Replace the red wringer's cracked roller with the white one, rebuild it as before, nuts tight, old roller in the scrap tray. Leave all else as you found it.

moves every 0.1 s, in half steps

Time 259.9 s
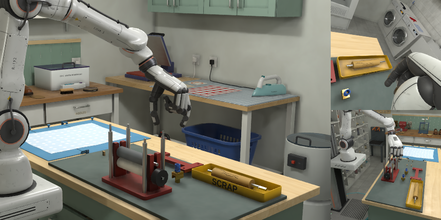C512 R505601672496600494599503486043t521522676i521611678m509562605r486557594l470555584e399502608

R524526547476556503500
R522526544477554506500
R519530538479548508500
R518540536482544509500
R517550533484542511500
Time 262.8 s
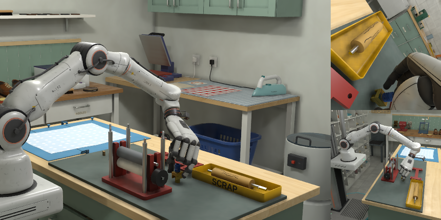C512 R512651688475594476567499426029t521531676i522601678m508561605r486557594l470556584e439547654

Rt500509499i500492499m500500499r500500498l500500499
Rt500501500i500499500m500501501r500500499l501500500
Rt500499500i499500500l501500500
Rt500500501i500499500r500500501
Rt500508500i500491500
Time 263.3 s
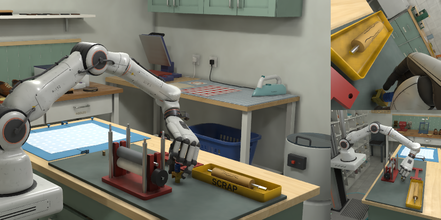C512 R513651688475594476568499426023t521536677i522598678m509562605r486557594l470556584e439547654

Rt500512500i500488500
Rt500511500i500489500
Rt500503499i500497499m500500499
Rt501508497i501493497m500500496r500500497l500500498
Rt501516495i502486495m500499495r500500496l500500496
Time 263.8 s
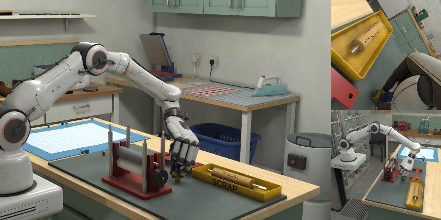C512 R513651688475594476568499426009t522545676i522588677m509563603r486557592l470556583e439547654

Rt502519494i503483494m500500495r500500496l501501496
R499494498m500500495r500500496l501501496
R499480498m500500496r500500496l501501497
R499460498i502483495m500500496r500501496l501501497
R499436498m500500496r500501496l500501497
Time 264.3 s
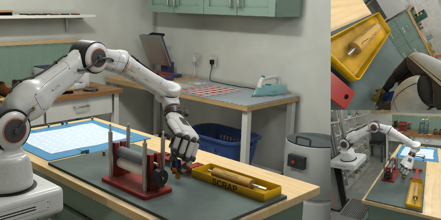C512 R513646688475594476568499426007t522547676i522588677m509563596r486558586l470557577e439545654

R499418498
R499412498t501517495m500500496r499501496l500501497
R499410498
R499412498m500501496r500501497l500501497
R499414498m500501497r500502498
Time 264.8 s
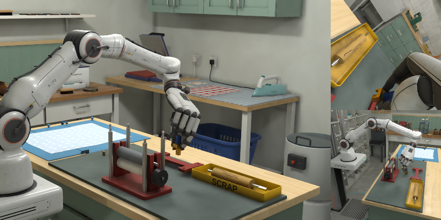C512 R513623688475594476567499426008t522546676i522588678m509563590r486559581l469559573e435537650

R497412497
R494410493
R490412486r499502499
R483416476
R470424461
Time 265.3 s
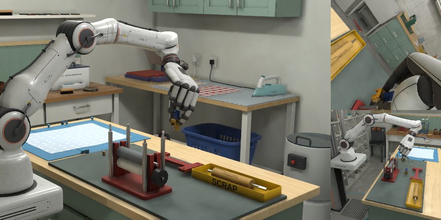C512 R510599684476594477567499426008t522546676i522588678m509564589r485561579l469559572e431529645

R458436445
R446456434
R440472425
R442490425
R445506428
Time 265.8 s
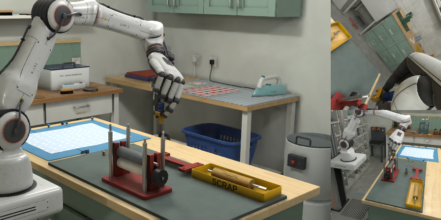C512 R496592666476594477567499426008t522546676i522588678m509564589r485561579l469559572e417512629

R456530448499500502500
R472552466
R487572483
R494582493
R499566498
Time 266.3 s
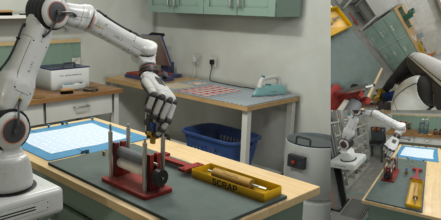C512 R490609659474594476568500426008t521546676i522588678m509564589r485561579l469559572e414510625

R499542498
R499518498
hold
hold
hold
hold
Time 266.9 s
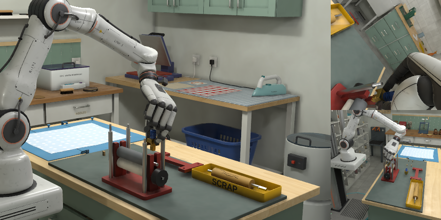C512 R491613659475594476568500426008t521546676i522588678m509564589r485561579l469559572e415511627

R499500496
R501504496499500498500
R503508495499500496500
R503508495
R499506496499500496500
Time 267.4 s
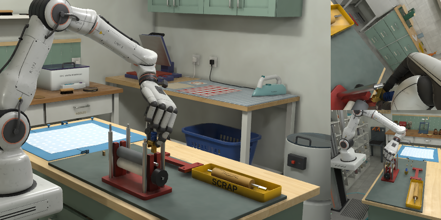C512 R491615659476594476568498426008t521546676i522588678m509564589r485561579l469559572e416511627

R498506499496500495500
R496508501495500495500
R496510501495498495500
R496508501495500495500
R496508501495500495500
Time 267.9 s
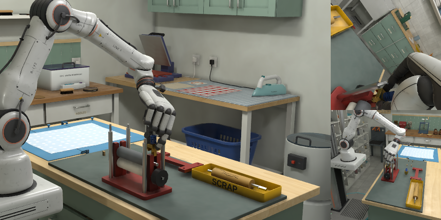C512 R491617659480594472568492427008t521546676i522588678m509564589r485561579l469559572e416512630

R496508501495500495500
R496508499
R498506499498500499500
R499504498
R501502496
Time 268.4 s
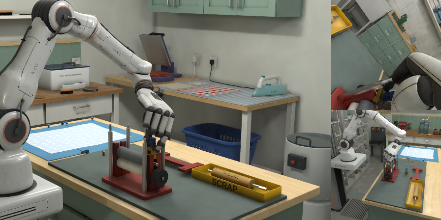C512 R491620659483593468568488427008t521546676i522588678m509564589r485561579l469559572e417513632

R502500493502500499500
R502498493505500503500
R504498493508500508500
R505502495511500509500
R503504495510500507500
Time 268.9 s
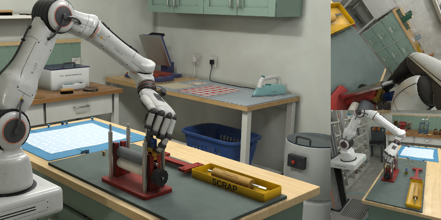C512 R491621659478594473568495427008t521546676i522587678m509564589r485561579l469559572e417513630

R501506496507500504500
R498506499
R498504499
R498500499
hold
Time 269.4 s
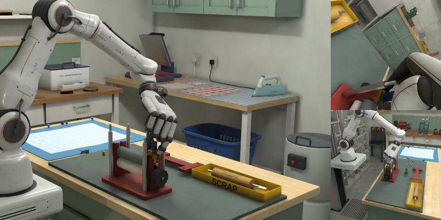C512 R491622659476594476568499427008t521546676i522587678m509564589r485561579l469559572e418512629

hold
Rt501509498i501491498
Rt501500500i500499500
Rt500499500i500501500
Rt500499500i500501500
Rt500499500i500502500
Rt500498500i500503500
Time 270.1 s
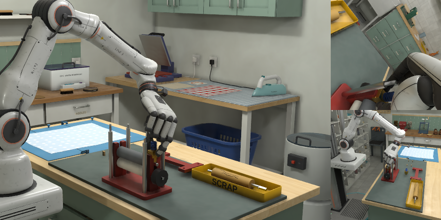C512 R491622659476594476568498427012t521544676i522590678m509564589r485561579l469559572e417512629

Rt500491500i500508500m500499506r500497504l501498504
Rt500491500r501496505l500498505
Rm500499511r500497509l501498508
Ri499502500r500499507l501499506
Rm500501505r500499505l500500504
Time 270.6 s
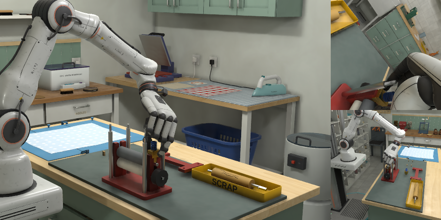C512 R491622659476594476568498427024t521535676i522598678m509562600r486557589l469556580e417512629

Rm500500503r500500503l500500502
Rm499500503r500500503l501500502
Rr500500503l501500502
R499490498m500500503l501500502
R498472499m500500502l500499501
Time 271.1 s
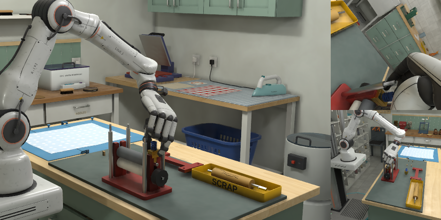C512 R491621659476594476568498427025t521534676i521599678m509562605r486557593l470556584e417512629

R497446497
R499418496
R501408502
R500412515
R501434533
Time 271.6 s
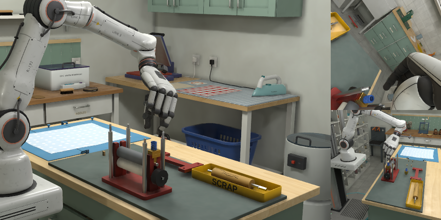C512 R491600661477595477568499426025t521534676i521599678m509562605r486557593l469555584e413509624

R502462558
R504490580499500502500
R506506596
R506516604501500502500
R505518607
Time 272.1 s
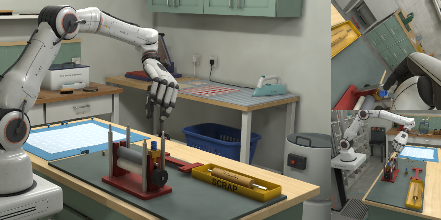C512 R493599685476594476568498426025t521534676i521599678m509562605r486557593l469555584e419518638

R504520603
R504522603502500501500
R503536595
R504558576
R502578551
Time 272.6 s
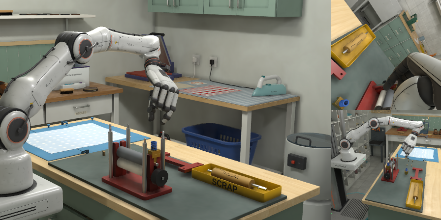C512 R493609709475594476567499426025t521534676i521599678m509562605r486557593l469555584e427539658

R501596527
R502604508
R501600502
R500586500
R499560498
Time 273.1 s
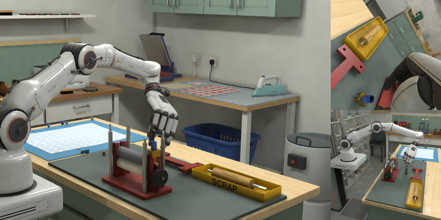C512 R494634712475594476568499426025t521534676i521599678m509562605r486557593l469555584e429548663

R499536498
hold
hold
R501498496
hold
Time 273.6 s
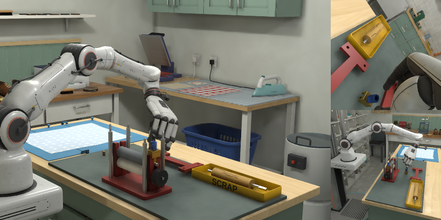C512 R494637712475594477568499426025t521534676i521599678m509562605r486557593l469555584e430549663

hold
R499498498
R499500498
R499512498500498500500
R499528498500496500500
R498546499
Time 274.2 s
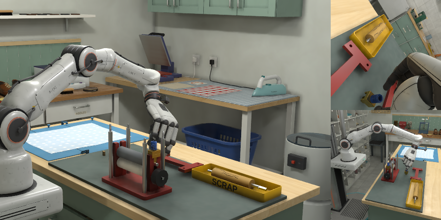C512 R494641712476594476569499427025t521534676i521599678m509562605r486557593l469555584e430550664

R498556499500498500500
R499550498
R499534498
R499514498
hold
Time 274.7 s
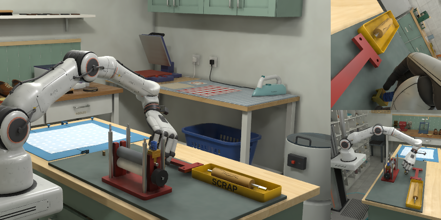C512 R494651712476594476569499428025t521534676i521599678m509562605r486557593l469555584e431554666

hold
hold
Rt500502500i500497500
Rt500507500i500491500
Rt500511500i501487500
Rt500510500i501488500
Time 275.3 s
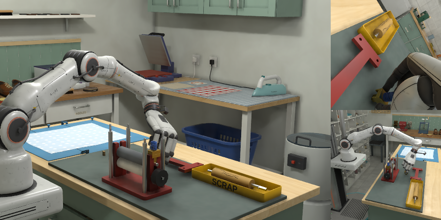C512 R494651712476594476569499428012t521543676i522589679m509562605r486557593l469555584e431554666

Rt500508501i501494500
Rt500500499i500496498l501500500
R499500496t501507497i501488496m500500496r500501497l501501497
Rt502515494i503482493r500500496l501501496
R499494498t502518494i503483494m500500495r500500496
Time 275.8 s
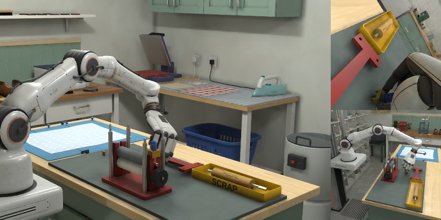C512 R494651712476594476569499428009t521544676i523585677m509562602r486557590l470556581e431554665

R499478498t502519494i503483494m500500495r500500496l501501496
R499456498t502519495r500500496
R501432498m500500496r500501496l501501497
R501412498m500500496r500501496l500501497
R499404496
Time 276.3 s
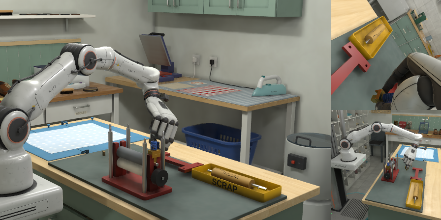C512 R494635712476594476569499428009t521544676i523585677m509563595r486558584l470558576e429548663

R499406496m500500496r499501496l500501497
R499406496
R496404495m500500496r500501497l500501497
R485406490i502483495m500501497r500502498
R473408485
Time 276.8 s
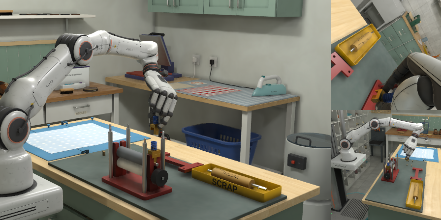C512 R492610711476594477569500428009t522545676i522586678m509563590r486559580l469559572e427540659

R453418474
R438428465499502502500m500501499r499502499
R422444457
R412460452
R407470451496502501500
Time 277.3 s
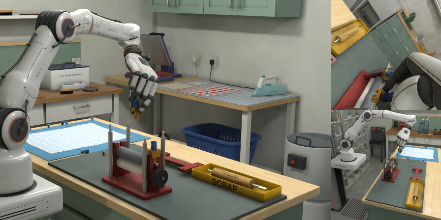C512 R473595701476594477568500427009t522545676i522586678m509564589r485561579l469560572e415522648

R415480455
R434506464499502502500
R458536474
R479566485497502503500
R492582494
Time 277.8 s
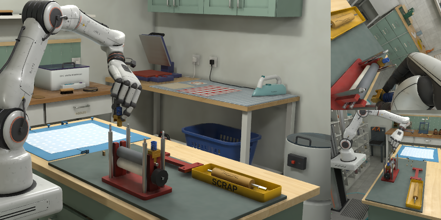C512 R460604694475594476567499426009t522545676i522586678m509564589r485561579l469560572e407514640

R497570497
R499546496
R499520496
hold
hold
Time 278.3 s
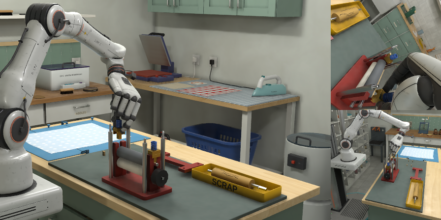C512 R460613694474594476567499426009t522545676i522586678m509564589r485561579l469560572e409516643

hold
hold
R501500498
R501504496
R502506493
R502506493500498500500
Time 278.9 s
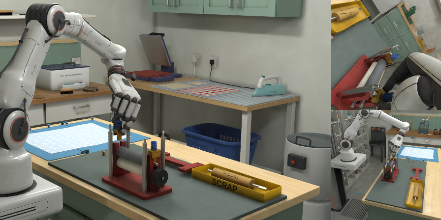C512 R460614694474594476567499426009t522545676i522586678m509564589r485561579l469560572e409517643

R501506496
R498508499498500499500
R498508499495500495500
R498508501495500495500
R496508501496500495500
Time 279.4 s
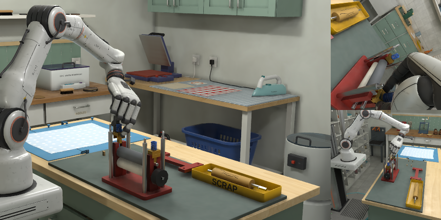C512 R460617694477593473568495427009t522545676i522586678m509564589r485561579l469560572e409518645

R498508501496500495500
R498506499495500495500
R498508499495500497500
R498508499497500497500
R499506498
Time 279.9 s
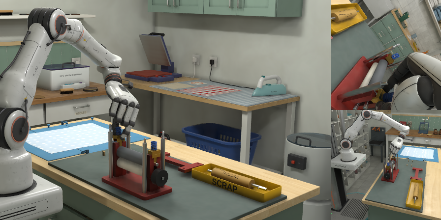C512 R459619694481593469567490427009t522545676i522586678m509564589r485561579l469560572e409520648

R501502496500500500500
hold
R504498493503500503500
R506500492508500506500
R506502492510500507500
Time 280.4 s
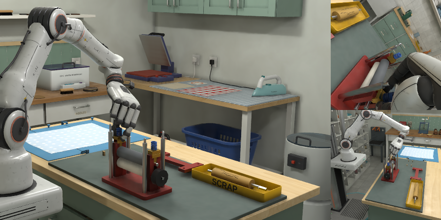C512 R460620694478593472568494427009t521545676i522586678m509564589r485561579l469560572e409519647

R504504493510500507500
R503506495508500506500
R499506496
R498504499
R498500499500500500500
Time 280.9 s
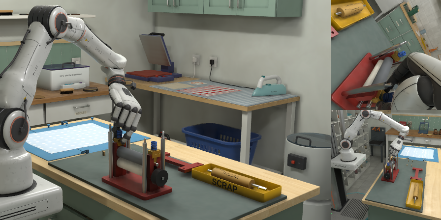C512 R460622694474594476568500427009t521545676i522586678m509564589r485561579l469560572e410518645

hold
hold
R501498496t501513496i502486495
Rt501504499i501495499
Rt500499500i500501500
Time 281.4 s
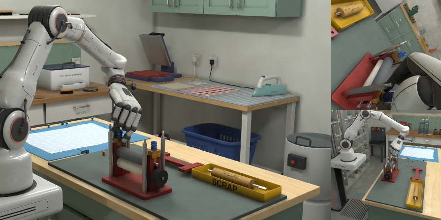C512 R460622693474594476568500427010t521544676i522586678m509564589r485561579l469560572e410518645

R499498498t500499500i500502500
Rt500499500i500502500
Rt500498500i499502500
Rt500494500i499507500m500499502r500499502l500499502
Rt500493500i499507500m500500503
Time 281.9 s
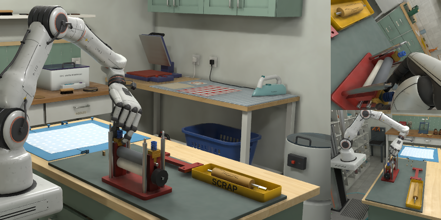C512 R460622694474594476568500427018t521539676i521593678m509564590r486560580l469559573e410518645

Rt500496501m500499507r500497508l501497507
Rm500498512r500498506l501498504
Rt500501500r501496506l501498507
Rm499502505r500498505l501499506
R499496496m499500503l501499506
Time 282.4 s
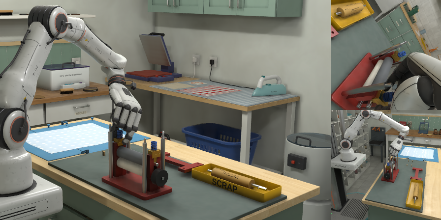C512 R460622694474594476568500427021t521537676i521596678m509563602r486556590l470555583e410518645

R499480496m500500503r500500503l501500503
R499460498r500501502
R499438498m500500502r500501502
R499426496
R501436496
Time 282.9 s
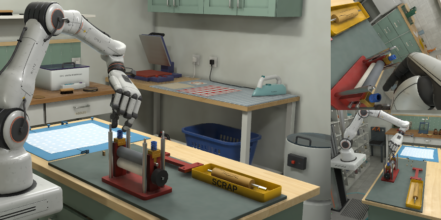C512 R460608694474594477568500427021t521537676i521596678m509562605r486557593l470556585e408515641

R501454498
R499478498
R499492498
hold
hold
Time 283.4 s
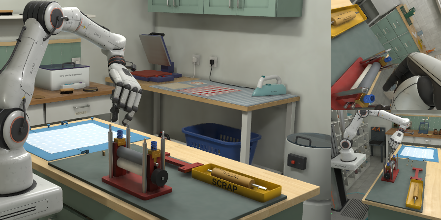C512 R460604694474594476568500427021t521537676i521596678m509562605r486557593l470556585e408515640

hold
R499498496
hold
R498498494
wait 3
Rt500498500i500503500m500500501
Rt500487503i500515503m499501513
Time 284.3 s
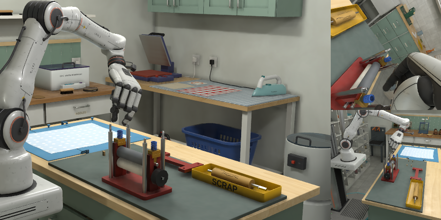C512 R460604693474594476568500427021t521537676i521597678m509562605r486557593l470556585e408514640

Rt500469503i505533503m497518547
Rt500457500i506541499m498556566
Rt501464496i508532496m499574553
Rt500478496i508519496m503559522
Rm503535503
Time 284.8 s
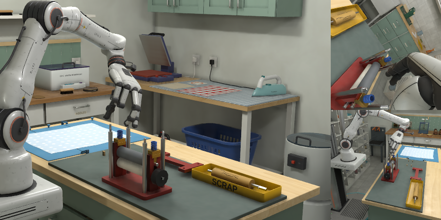C512 R460604693474594476568500427131t521488676i530646678m507633679r486557593l470556585e408515640

Rm502516499
hold
R507504502502494499500t500505501i501495500m500490500
R516514512503484497500t500510501i501489500m500488500
R529528523505468495500t500514501m500488500
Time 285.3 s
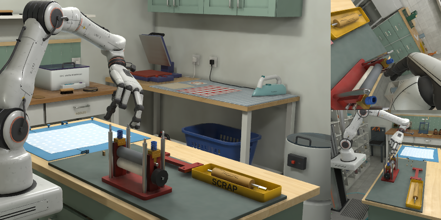C512 R462606695476594475572500430127t521490676i534639680m509639678r486557593l470556585e408515641

R545542535509452493500t500513500i500495498m500489500
R558550546512442492500t500511500i500494499m500488500
R563554549516440491500t500512500i500488500m500488500
R565554548519436493500t500512500i500488500m500488500
R566556550521434494500t500511500i500488500m500488500
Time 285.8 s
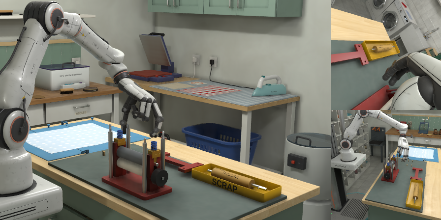C512 R478621707493597476597501476090t521511677i534624678m509621678r486557593l470556585e408515641

R565552548521438494500t500510500i500488500m500488500
R565556548520436497500t500510500i500488500m500488500
R567556546520436498500t500509500i500488500m500488500
R567552546521438500500t500509500i500488500m500495500
R563550541519442503500t500509500i500495500m500496500
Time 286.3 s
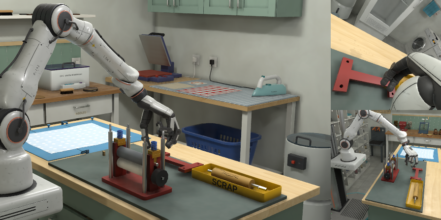C512 R496637722502599489594502535056t521526677i534604678m509602678r486557593l470556585e416517640

R555540533515454502500t500503500i500496500m500498500
R544528525513464503500t500503500
R535520521513472501500m500499500
R529516515511478501500t501509498i499495499m500496499r500501498l500500498
R524514512507482502500t500502500i500499500m500499500r500500501l500499500
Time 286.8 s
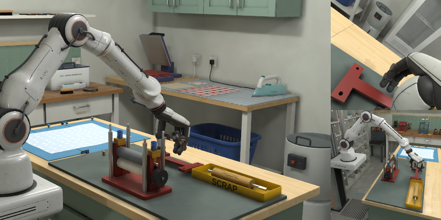C512 R506646730500600498577501564045t522533676i534599678m509599678r486557593l470556584e427524642

R517506510506488500500i500501500m500501500r500500501l500500501
R509502502504494499500
hold
hold
hold
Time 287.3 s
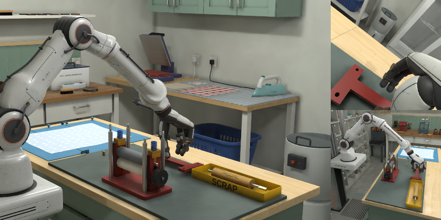C512 R509647732500600500573500569046t521533677i534600678m509600678r486557594l470556585e429526642

hold
hold
R498498501
hold
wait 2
R499512498498500501500
